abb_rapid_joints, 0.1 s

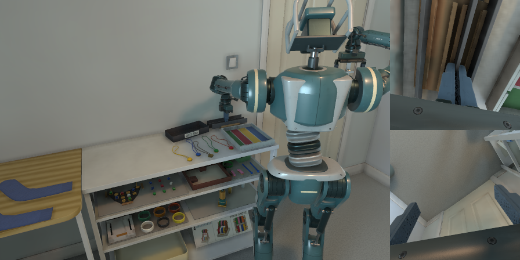R joints 138 58 -116 109 -62 98 -133, 391 -280 376, 0 0 -100, 0 100 0, 110. L joints 81 31 -111 43 -75 67 -54, 595 341 35, 0 -1 -100, -90 -44 1, 3. Torso joints 433. Base. Camera -1119 322 779, 90 12 -42, 11 -99 -4
T_ROB_R: MoveAbsJ [138.3,58.3,-116.4,109.0,-62.3,97.6,-133.2], vmax, fine, tool0;
T_ROB_R: g_MoveTo 110.0;
T_ROB_L: MoveAbsJ [80.8,31.4,-111.2,43.4,-75.3,66.6,-53.8], vmax, fine, tool0;
T_ROB_L: g_MoveTo 3.4;
Set_torso [433.3];
Set_base [0.0,0.0,0.0];

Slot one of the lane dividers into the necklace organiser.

T_ROB_R: MoveAbsJ [138.3,58.4,-116.4,109.1,-62.3,97.6,-133.2], vmax, fine, tool0;
T_ROB_L: MoveAbsJ [81.9,32.1,-111.3,44.9,-75.5,67.2,-53.2], vmax, fine, tool0;
T_ROB_L: g_MoveTo 0.2;
Set_base [-0.1,-0.1,0.0];
